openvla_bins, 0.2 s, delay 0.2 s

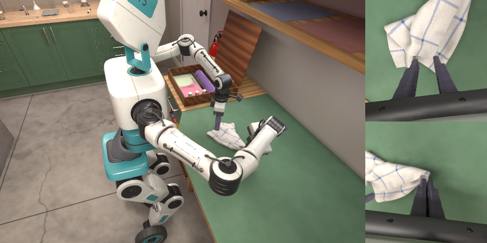R 294 132 1014, -11 44 89, 20 89 -41, 2. L 180 20 1131, 1 75 66, -24 64 -73, 32. Base. Camera 812, -1 -75 -66

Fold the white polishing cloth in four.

128 128 128 128 128 128 1 127 126 129 128 148 145 64 128 128 128
